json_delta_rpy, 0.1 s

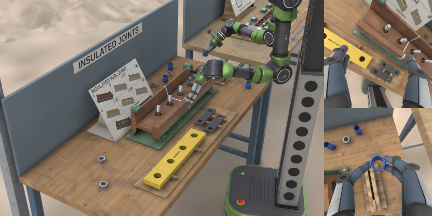R 462 -443 154, 53 -28 -80, -46 -89 0, 26, tips 0 -23 145, 12 21 147, -12 20 146. L 468 284 280, 49 -10 -86, 14 -97 20, 126, tips 0 75 145, 12 -74 147, -12 -74 147. Base. Camera 227 2212 1415, 16 -83 -54, -98 -19 0

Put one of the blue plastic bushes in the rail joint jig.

{"right": {"position": {"x": 8.4, "y": 18.8, "z": 13.4}, "rotation": {"roll": 0.4, "pitch": 0.2, "yaw": 2.3}, "grip": 0.09}}
